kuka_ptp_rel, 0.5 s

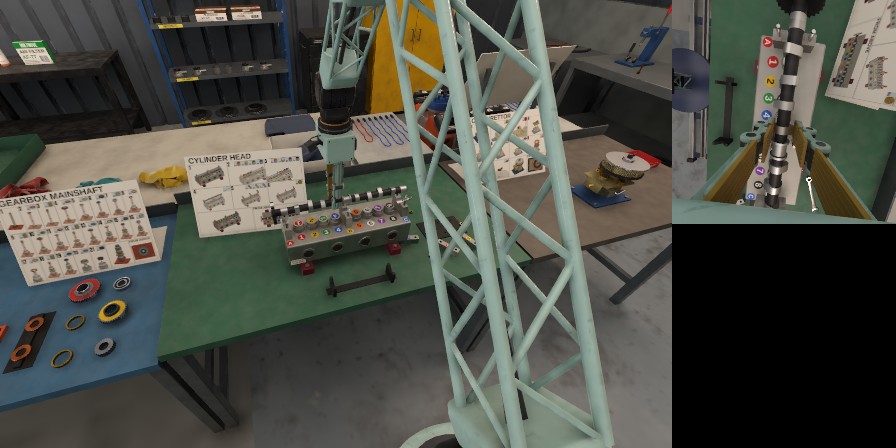R joints 1 38 103 0 39 88, 794 -19 1021, -1 0 -100, 100 1 -1, 35. Torso joints 186. Base. Head -16 43. Camera 61 187 1621, 70 -20 -68, -27 -96 0

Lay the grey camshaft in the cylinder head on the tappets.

PTP_REL {A1 -0.05, A2 0.99, A3 0.40, A4 -0.01, A5 -1.37, A6 0.05}
GRIP(20.4)
